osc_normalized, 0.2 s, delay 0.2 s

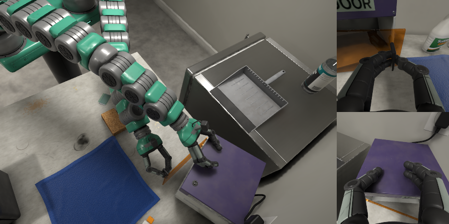R 1069 -87 192, 88 9 -46, 17 -98 14, 47, tips 0 -33 146, 12 32 147, -12 32 147. L 967 -203 72, 88 -29 -38, -32 -95 0, 0, tips 0 7 144, 12 -2 144, -12 -6 145. Camera 1036 -374 804, -25 44 -86, 79 61 9

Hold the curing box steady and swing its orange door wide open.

[0.001, -0.002, 0.000, 0.000, 0.000, 0.000, 0.18, 0.000, 0.000, 0.000, 0.000, 0.000, 0.000, 0.000, 0.000, 0.000, -0.174, 0.098, 0.000, 0.016, 0.044, -0.145, 1.00, 0.000, 0.000, 0.000, 0.000, 0.000, 0.000, 0.000, 0.000, 0.000]
